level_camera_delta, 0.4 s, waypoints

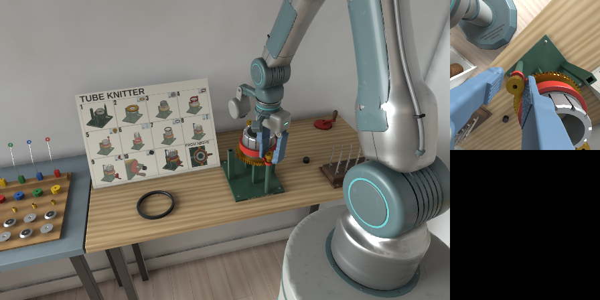R 102 575 752, 0 100 -1, -70 1 71, 33. Base. Camera 727, -2 60 80, 100 3 0

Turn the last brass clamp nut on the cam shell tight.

R496500487500393502500 B500500500
